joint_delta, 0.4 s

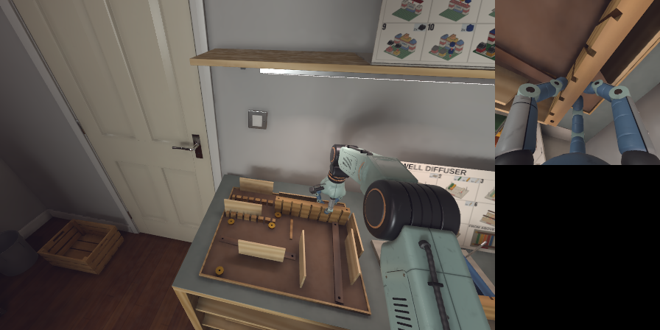R joints -3 55 54 -1 66 4, 661 36 947, 0 0 -100, 100 -1 0, 22, tips 0 -25 147, 12 9 144, -14 9 144. Torso joints 307. Base. Camera 55 229 1573, 78 18 -60, 22 -98 0

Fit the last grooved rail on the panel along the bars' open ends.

R500503500501498499485t500504498i500498499m501498500 B500500500
